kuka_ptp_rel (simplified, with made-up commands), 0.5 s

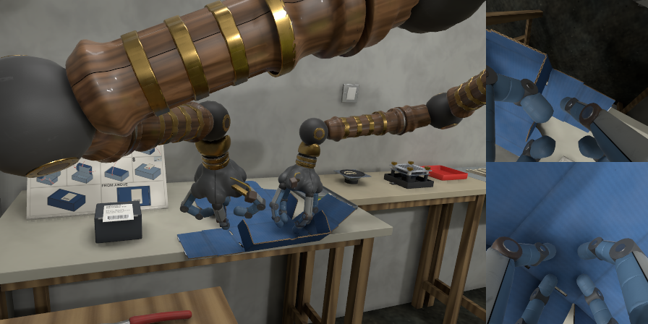R joints 34 65 -105 103 63 -72 81, 592 1 26, 3 18 -98, 99 -13 0, 50, tips 0 -35 179, 34 0 179, 0 35 179, -35 0 179. L joints 81 70 -113 129 60 -65 20, 525 261 98, 22 -28 -93, -80 50 -34, 15, tips 0 0 178, 34 0 132, 0 -34 132, -34 0 132. Torso joints 451. Base. Camera -192 643 457, 84 -49 -24, -50 -87 5

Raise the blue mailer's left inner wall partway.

R: PTP_REL {A1 -0.01, A2 -0.01, A3 0.00, A4 -0.07, A5 0.02, A6 0.02, A7 -0.05}
L: PTP_REL {A1 9.72, A2 -6.34, A3 -5.93, A4 3.33, A5 -18.72, A6 -3.21, A7 16.84}
L: SET_thumb({thumb_x 0.0, thumb_y -0.1, thumb_z 1.0})
